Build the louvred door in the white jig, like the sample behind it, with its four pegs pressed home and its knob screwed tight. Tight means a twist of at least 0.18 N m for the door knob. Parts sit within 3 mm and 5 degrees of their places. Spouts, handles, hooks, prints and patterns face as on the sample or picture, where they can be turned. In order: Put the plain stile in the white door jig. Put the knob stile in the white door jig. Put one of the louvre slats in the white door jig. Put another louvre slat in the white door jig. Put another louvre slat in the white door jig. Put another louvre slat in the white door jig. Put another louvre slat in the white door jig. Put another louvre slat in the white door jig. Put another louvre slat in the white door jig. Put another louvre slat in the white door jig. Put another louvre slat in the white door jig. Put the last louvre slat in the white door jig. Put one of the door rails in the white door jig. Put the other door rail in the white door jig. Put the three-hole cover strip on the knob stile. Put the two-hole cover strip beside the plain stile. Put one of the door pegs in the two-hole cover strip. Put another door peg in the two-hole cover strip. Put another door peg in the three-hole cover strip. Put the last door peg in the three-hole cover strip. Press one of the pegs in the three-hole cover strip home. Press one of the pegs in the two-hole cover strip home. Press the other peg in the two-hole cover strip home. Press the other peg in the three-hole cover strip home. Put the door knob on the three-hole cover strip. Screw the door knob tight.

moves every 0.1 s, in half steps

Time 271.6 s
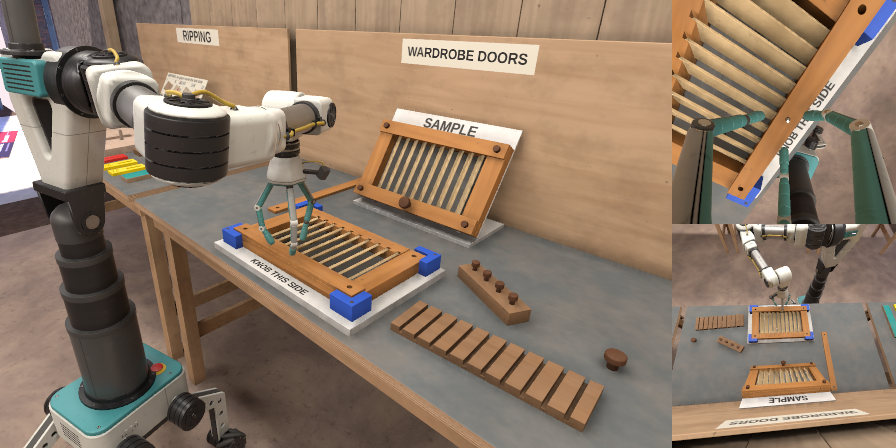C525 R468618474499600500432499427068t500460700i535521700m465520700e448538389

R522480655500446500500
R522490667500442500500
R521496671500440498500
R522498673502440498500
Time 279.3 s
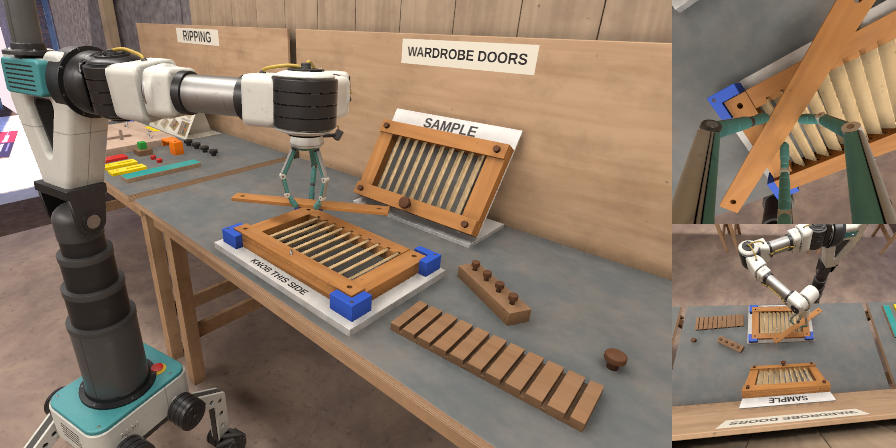C525 R478613516499600500473499404051t500467701i526517701m473517701e479534428

R606496451500564498500
R611498452500562498500
R611506454500560498500
R602516458500556498500
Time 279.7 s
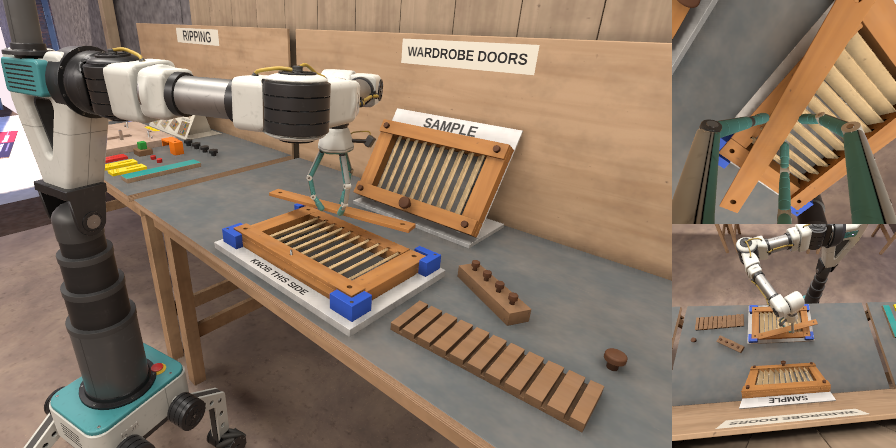C525 R496613509499600499441499419051t500467701i526517701m473517701e477534423

R574530470500540498500
R539540482500524498500
R514532491
R502518498
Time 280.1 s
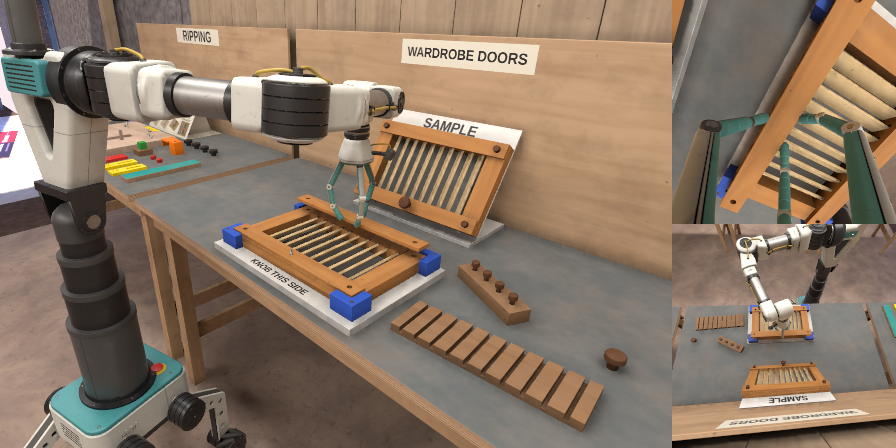C525 R506619505499600499427499431051t500467701i526517701m473517701e477535422

hold
hold
hold
hold
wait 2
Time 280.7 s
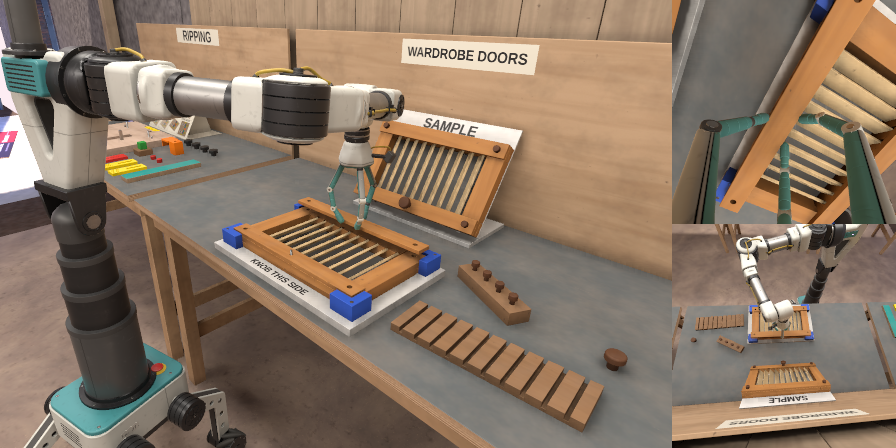C525 R506620505499600499427499431051t500467701i526517701m473517701e477535422

R496496501
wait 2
R496502501502500500500
R496508501
R496514499
R498518498502500500500
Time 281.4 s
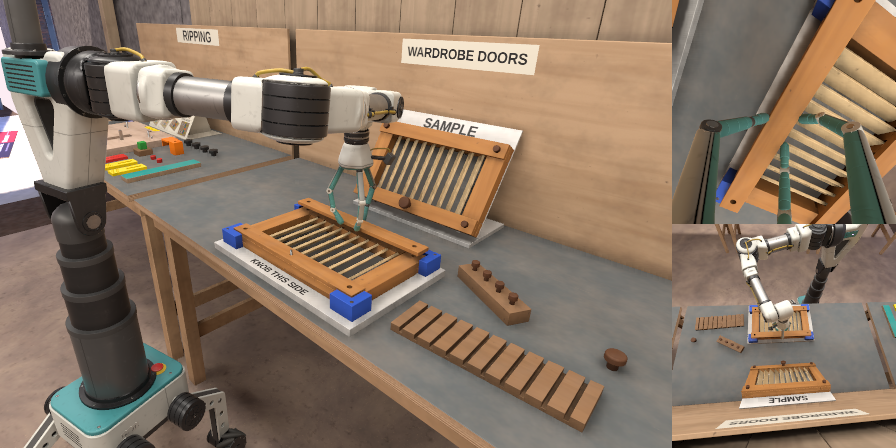C525 R506621505499600500427500431051t500467701i526517701m473517701e477535422

R498518498
R498514498
R496508499
hold
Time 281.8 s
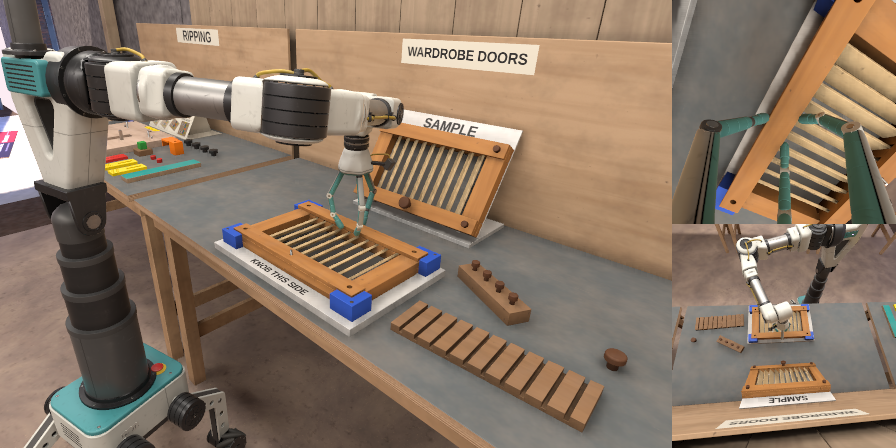C525 R506624505499600501427500431051t500467701i526517701m473517701e476535422

hold
hold
Rt500493500i506504500m493504500
Ri507504500
Rt500493500i507504501m492505501
